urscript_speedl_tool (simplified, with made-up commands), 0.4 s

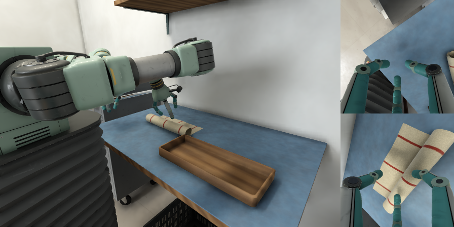R -12 286 836, 31 91 29, -66 42 -63, 74, tips 0 -45 147, 39 22 147, -39 23 147. L -312 268 865, 0 100 0, 72 0 69, 40, tips 0 28 146, 24 -14 146, -24 -14 146. Base. Camera 368, -1 33 94, 100 3 0

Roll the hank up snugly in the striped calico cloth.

right: speedl(in_tool([0.000, 0.076, -0.029, 0.00, 0.00, 0.00]), a=5)
right: rq_move(123)
right: set_thumb([0.000, 0.000, 0.000])
right: set_index([0.000, 0.000, 0.000])
right: set_middle([-0.001, -0.003, 0.000])
left: speedl(in_tool([0.000, -0.001, -0.001, 0.00, 0.00, 0.00]), a=5)
left: rq_move(184)
left: set_thumb([0.000, 0.000, 0.000])
left: set_index([0.000, 0.000, 0.000])
left: set_middle([0.000, 0.000, 0.000])
set_base([0.000, 0.000, 0.000])
